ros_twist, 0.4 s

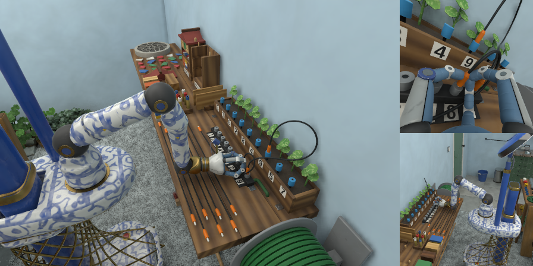R 655 -122 65, 96 -27 -2, -27 -96 1, 6, tips 0 -13 132, 9 8 132, -3 9 131. Base. Camera 278 -726 750, 24 76 -61, 95 -32 -3

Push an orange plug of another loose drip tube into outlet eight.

twist: {linear: {x: 0.001, y: 0.000, z: -0.023}, angular: {x: 0.00, y: 0.00, z: 0.00}}
gripper: {position: 0.019}
thumb: {thumb_x: 0.000, thumb_y: 0.000, thumb_z: 0.000}
index: {index_x: 0.000, index_y: 0.000, index_z: 0.000}
middle: {middle_x: 0.000, middle_y: 0.000, middle_z: 0.000}
cmd_vel: {linear: {x: 0.000, y: 0.000}, angular: {z: 0.000}}
